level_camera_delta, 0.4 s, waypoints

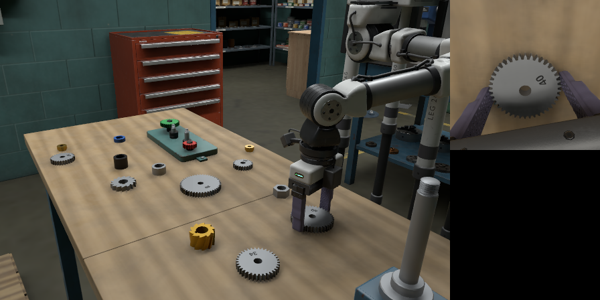R 172 401 649, 0 100 1, 71 -1 70, 84. Base. Camera 416, 0 38 93, 100 0 0

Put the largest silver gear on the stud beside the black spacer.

R500473501500500500490
